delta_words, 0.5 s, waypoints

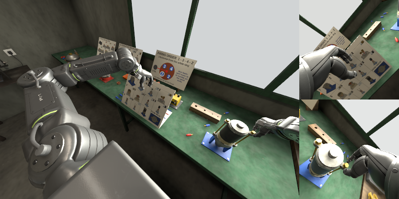R 470 418 213, 0 100 0, 59 0 81, 10, tips 10 24 104, 13 55 105, 6 37 55, -8 34 49, -18 34 45. L -19 346 454, 0 100 0, -76 0 -65, 33, tips 12 -16 105, 20 -62 105, 5 -63 106, -8 -34 55, -18 -33 50. Base. Camera 663, 0 70 71, 100 0 0

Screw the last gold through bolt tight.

R left 2 away 1 ccw 11 close 1t502499500i500500500m500498506r500499505l501499504 L right 0 tipaway 0 open 1t500500500i500500500r500500499l500500500 B500500500
